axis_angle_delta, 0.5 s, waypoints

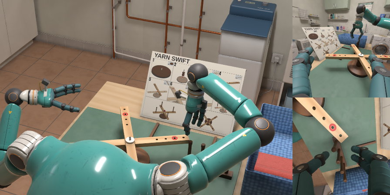R 482 -190 188, 1 0 -100, 97 -23 1, 51, tips 0 -37 146, 12 31 147, -12 31 147. L 428 267 232, 43 -90 -7, -90 -43 0, 126, tips 0 75 145, 12 -74 147, -12 -74 147. Base. Camera -822 -457 1225, 78 27 -57, 34 -94 2

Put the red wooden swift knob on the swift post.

right position: 4.3 -10.5 -0.1; rotation: 0.04 0.03 1.00 8.0; gripper: 4.1; thumb: 0.0 0.6 0.0; index: 0.0 0.0 0.0; middle: 0.0 0.0 0.0
left position: 0.0 0.0 -0.1; rotation: -0.15 0.99 -0.08 0.1
